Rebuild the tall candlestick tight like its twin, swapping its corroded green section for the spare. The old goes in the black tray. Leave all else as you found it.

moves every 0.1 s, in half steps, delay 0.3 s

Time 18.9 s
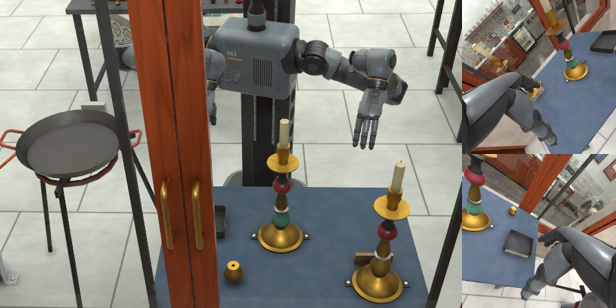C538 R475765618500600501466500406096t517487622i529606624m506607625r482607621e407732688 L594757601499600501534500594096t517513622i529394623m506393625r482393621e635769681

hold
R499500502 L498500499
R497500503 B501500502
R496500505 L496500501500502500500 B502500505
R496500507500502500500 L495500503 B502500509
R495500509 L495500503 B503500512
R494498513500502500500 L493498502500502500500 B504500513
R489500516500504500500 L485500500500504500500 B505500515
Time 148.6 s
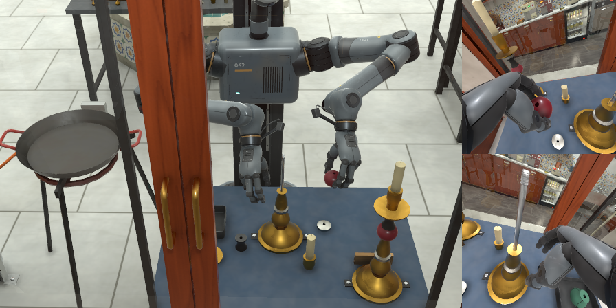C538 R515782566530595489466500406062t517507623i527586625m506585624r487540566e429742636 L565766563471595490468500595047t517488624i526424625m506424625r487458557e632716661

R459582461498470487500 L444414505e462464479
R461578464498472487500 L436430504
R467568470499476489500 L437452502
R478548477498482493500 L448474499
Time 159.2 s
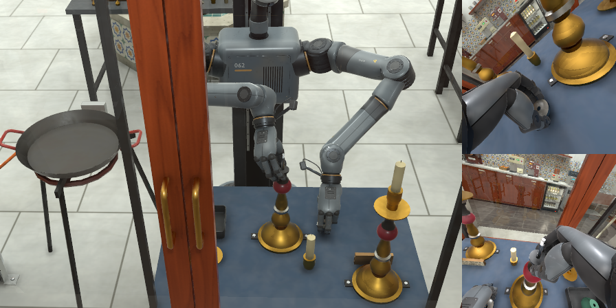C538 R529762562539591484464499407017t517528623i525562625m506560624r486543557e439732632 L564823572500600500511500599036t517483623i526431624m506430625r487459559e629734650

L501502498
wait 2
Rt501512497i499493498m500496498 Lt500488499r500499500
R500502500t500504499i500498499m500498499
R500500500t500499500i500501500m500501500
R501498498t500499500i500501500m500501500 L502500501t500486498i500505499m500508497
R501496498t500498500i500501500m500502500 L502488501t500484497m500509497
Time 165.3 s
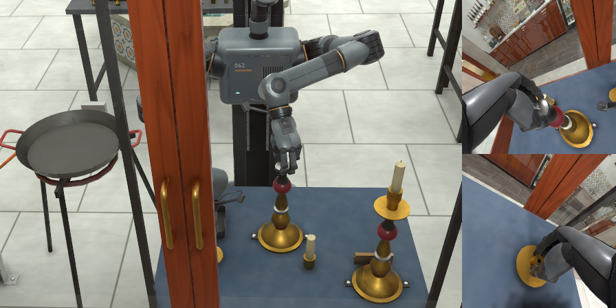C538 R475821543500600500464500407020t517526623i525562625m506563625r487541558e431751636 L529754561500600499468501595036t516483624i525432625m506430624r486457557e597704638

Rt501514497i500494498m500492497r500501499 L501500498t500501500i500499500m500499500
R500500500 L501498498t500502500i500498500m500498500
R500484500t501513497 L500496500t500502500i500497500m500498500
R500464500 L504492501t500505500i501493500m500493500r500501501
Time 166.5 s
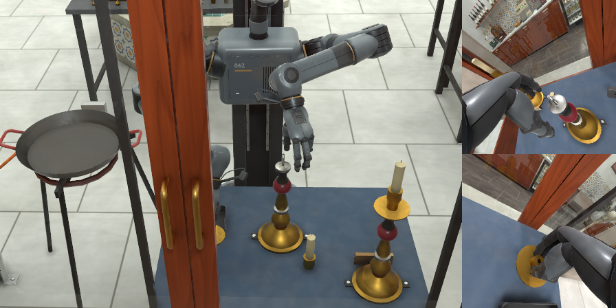C538 R477802544500600500464500407020t516526624i525562625m506564625r486543556e428741636 L538748564500600499468501595078t517502624i528407625m506407625r487460564e606702644

R542414527 L525590451499516518500
R542412527 L525590449497516518500
R542410529 L525590449496516520500
R544410529 L525590449496516522500e514546489
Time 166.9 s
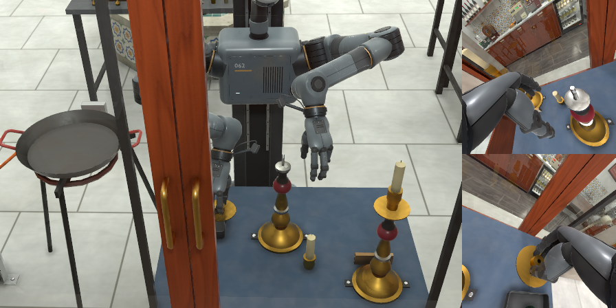C538 R487779550500600499464499407020t517526624i525562625m506564625r486543556e430733636 L550756560490599500476498597081t517502624i528404625m506404625r487460567e616708648

R544412527 L525590451496516520500e506542487
R542414527 L525592451496518520500
R544414527 L525592449498518520500
R550416529 L526592447496516520500
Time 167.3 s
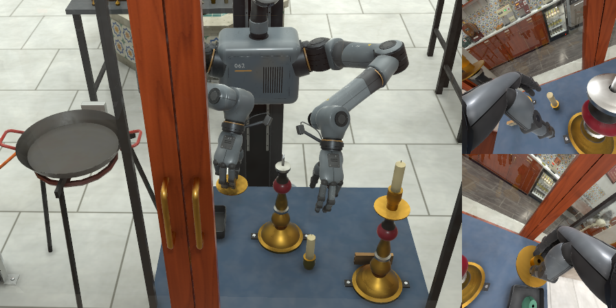C538 R496760556500600499464499407020t517526624i525562625m506564625r486543556e435724635 L555776548476597500489497599081t517502624i528404625m506404625r487460567e620718645

R554432528 L523586450496514520500
R555454524 L522580454497514516500
R548472520 L517562463497510512500
R536486513 L511542476497506510500
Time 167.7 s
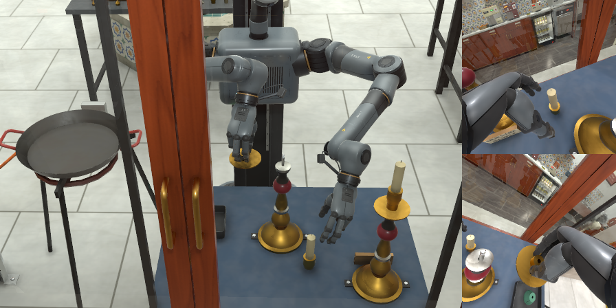C538 R506742562500600500463500407020t517526624i525562625m506564625r486543556e442715635 L559795538463593503502498600081t517502624i528404625m506404625r487460567e618730641

R519492507 L505518489
L501506498
hold
hold
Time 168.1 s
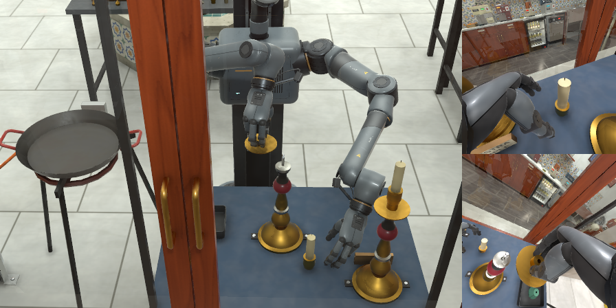C538 R516735566500600500463500407020t517526624i525562625m506564625r486543556e451711634 L563809530454588505510500599081t517502624i528404625m506404625r487460567e614744636

hold
hold
hold
hold
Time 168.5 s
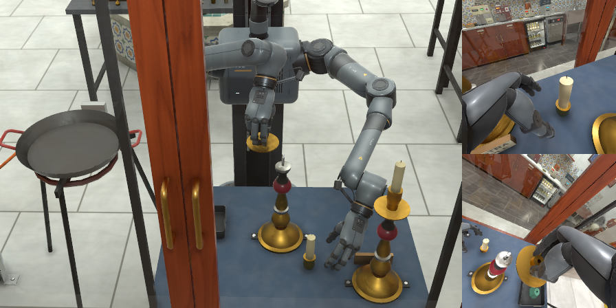C538 R517734567500600500463500407020t517526624i525562625m506564625r486543556e451711634 L563810530453588505511500599081t517502624i528404625m506404625r487460567e613745636

hold
hold
L499498502
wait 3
R519498493 L482510503t500496500i500505500m500505500
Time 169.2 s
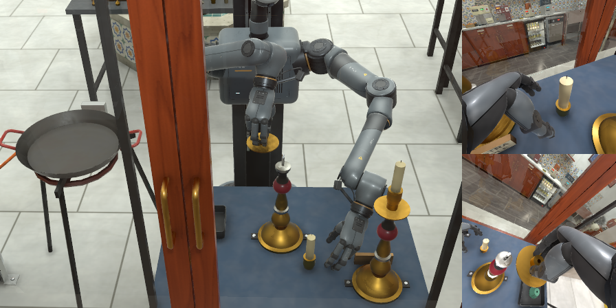C538 R517734567500600500463500407020t517526624i525562625m506564625r486543556e451711634 L563810530453588505510500599081t517502624i528404625m506404625r487460567e613745636

R540500485 L463520506t500490500i499511500m500511500
R556500479 L450530506t500490500i499511500m500511500e481502488
R559502477 L448534506t500490500i499511500m500512500e477502487
R544510484 L452528507t500491500i499511500m500512500e477504485
R524520490 L461520505t500491500i499511500m500513500e482502491
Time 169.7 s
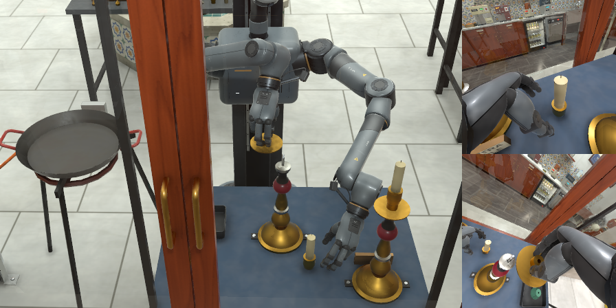C538 R521734565500600500463500407020t517526624i525562625m506564625r486543556e456711633 L559812531453588505511500599071t517498624i528410625m506410625r487460567e612745635

R507522496 L478510504t500491500i499512500m500513500
R500522500 Lt500491500i499511500m500506500
R500524500 Lt500490500i499506500m500501500
R502528501 Lt500500499i500501499m500502499
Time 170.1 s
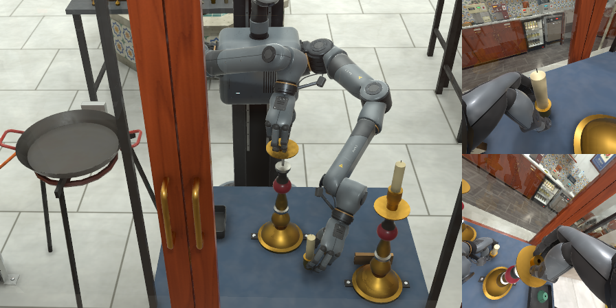C538 R530736562499600500463500407020t517526624i525562625m506564625r486543556e466711632 L551817532453588505511500599048t517487624i526423625m506423625r487460567e608746633

R500534500 Lt500496499i500503499m500506498r500500499
R498534499 Lt501493498i500505498m500508497r500500497
R498528501 Lm500506498
R499520502 Lt501490498i500505499m500507498r500500497
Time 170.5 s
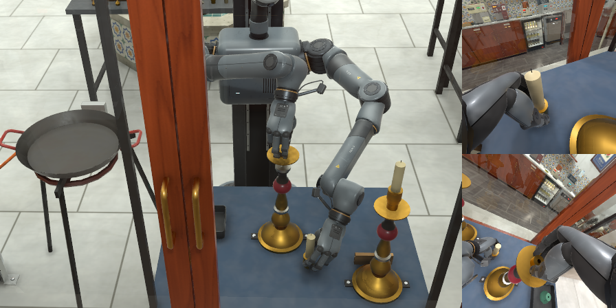C538 R531742561500600499463499407020t517526624i525562625m506564625r486543556e465714631 L549818532453588505511500599032t517480624i525432625m506430625r487460567e607746632

R500510500 Lr500500497
Lt500489498r500500497
Lr500500497
Lr500500497
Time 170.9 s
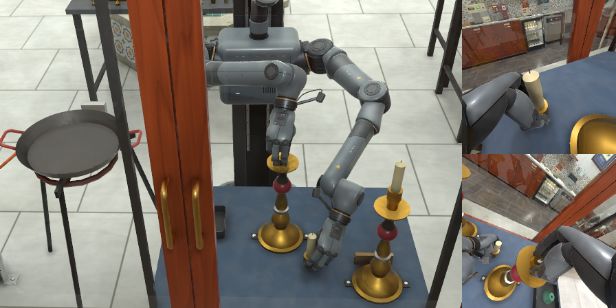C538 R530749561500600499463499407020t516526624i525562625m506563625r486543556e463716631 L549818532453588505511500599030t517480624i525434624m506433624r487460564e607746632

Li500505499
Lt501488498m500507498r500499498
hold
Lr500499499
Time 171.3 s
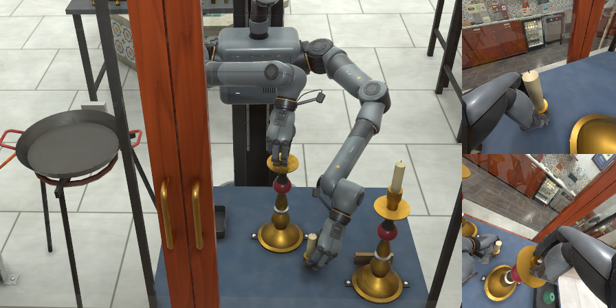C538 R530749561500600499463499407020t516526624i525562625m506563625r486543556e463716631 L549818532453588505511500599030t517480623i525434624m506433625r487460559e607746632

Lt501487498r500499499
hold
R500504500t500510498i500496499m500494498 L500496500t502485497i499507498m500509497r500499499
R500502500t500503499i500499499m500498499 L500482500t502481496i499509498m500511497
Rt500499500i500501500m500501500 L500460500t502480495m500511496
R500500500t500499500i500501500 L502432501500496500500t502479495i499510498m500512496
R499498502t500499500i500502500m500502500 L501412504500490500500
